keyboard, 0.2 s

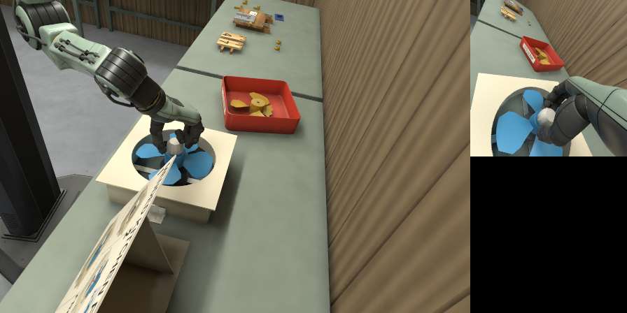R -72 534 611, 0 100 -1, 80 0 61, 46, tips 20 24 148, 31 89 149, 8 89 150, -13 48 80. Camera 657, 10 67 74, 99 -15 0

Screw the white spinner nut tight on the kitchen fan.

> a1 f1 q20 x1
